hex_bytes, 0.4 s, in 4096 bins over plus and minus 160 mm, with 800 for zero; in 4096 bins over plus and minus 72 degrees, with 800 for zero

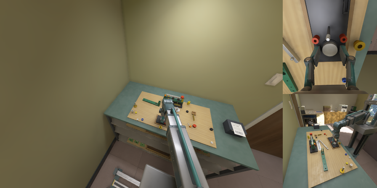R 204 792 495, 0 100 0, -37 0 -93, 49. Base. Camera 844, 0 69 73, 100 0 0

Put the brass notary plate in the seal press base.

96774B4F68007FF6EAC55800800800
